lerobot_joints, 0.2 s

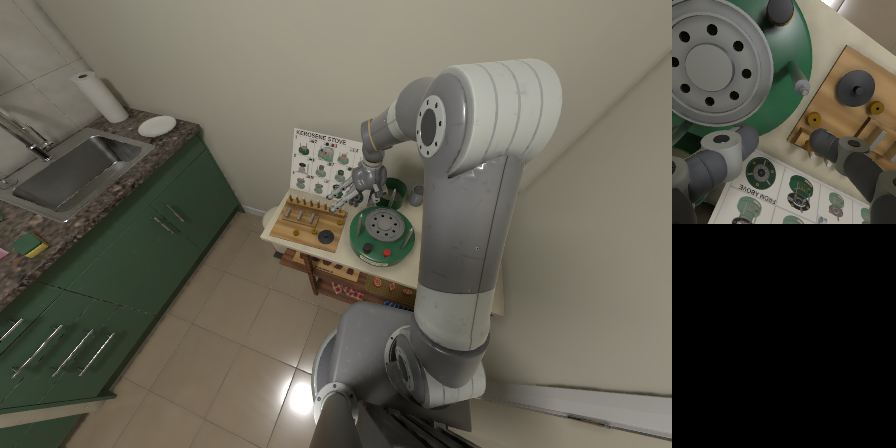R joints -24 26 -3 107 -11 57 -111, 536 191 1055, -4 2 -100, -39 92 3, 40, tips 0 -33 176, 30 124 157, 0 31 178, -30 125 157. Torso joints 854. Base. Camera 8 173 1710, 53 12 -84, 23 -97 0
{"j1.pos": -23.6, "j2.pos": 26.1, "j3.pos": -3.4, "j4.pos": 106.8, "j5.pos": -10.9, "j6.pos": 57.0, "j7.pos": -110.7, "grip.pos": 26, "thumb_x.pos": 0.0, "thumb_y.pos": -32.5, "thumb_z.pos": 175.8, "index_x.pos": 30.3, "index_y.pos": 124.4, "index_z.pos": 156.9, "middle_x.pos": 0.0, "middle_y.pos": 30.6, "middle_z.pos": 178.3, "ring_x.pos": -30.3, "ring_y.pos": 124.8, "ring_z.pos": 156.9, "t1.pos": 854.2, "forward.pos": 0.0, "left.pos": 0.0, "turn_left.pos": 0.0}

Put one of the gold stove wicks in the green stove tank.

{"j1.pos": -24.6, "j2.pos": 34.0, "j3.pos": -1.6, "j4.pos": 97.6, "j5.pos": -10.9, "j6.pos": 57.9, "j7.pos": -116.4, "grip.pos": 26, "thumb_x.pos": 0.0, "thumb_y.pos": -32.3, "thumb_z.pos": 175.9, "index_x.pos": 30.3, "index_y.pos": 124.3, "index_z.pos": 157.1, "middle_x.pos": 0.0, "middle_y.pos": 30.4, "middle_z.pos": 178.4, "ring_x.pos": -30.3, "ring_y.pos": 124.5, "ring_z.pos": 157.5, "t1.pos": 854.3, "forward.pos": -0.1, "left.pos": 0.0, "turn_left.pos": 0.0}
